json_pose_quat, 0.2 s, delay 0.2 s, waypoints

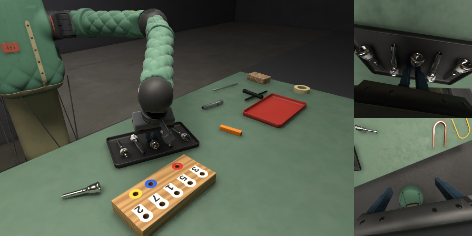R 761 -219 237, 0 0 -100, 0 -100 0, 110. L 912 204 21, -45 16 -88, -32 -95 0, 13. Camera 1486 -118 445, -71 52 -48, 60 80 -1
{"right": {"position": [0.761, -0.219, 0.237], "rotation": [0.000, 1.000, 0.000, -0.001], "gripper": 0.110}, "left": {"position": [0.912, 0.204, 0.021], "rotation": [0.042, -0.957, 0.159, 0.240], "gripper": 0.013}}

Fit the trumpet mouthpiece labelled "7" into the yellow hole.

{"right": {"position": [0.762, -0.218, 0.237]}, "left": {"position": [0.919, 0.199, 0.055], "rotation": [0.040, -0.958, 0.157, 0.235], "gripper": 0.000}}
